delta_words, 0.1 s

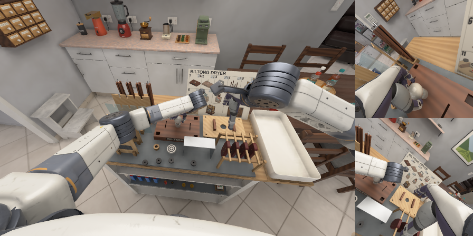R 185 355 323, 0 100 0, 11 0 99, 96, tips 15 -12 123, 21 106 124, 4 106 125, -13 107 122, -28 104 102. L 3 576 485, 1 100 0, 86 -1 -51, 31, tips 15 -15 125, 15 -79 126, 6 -44 74, -10 -40 66, -21 -39 60. Base. Head 6 50. Camera 692, 0 76 65, 100 0 0

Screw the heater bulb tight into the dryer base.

R right 0 tipaway 0t500500500i500500500m500500500r500500500l500500500 L down 2 near 2 ccw 29 open 1t500500500i500501500m500500499r500500500l500500500 B500500500
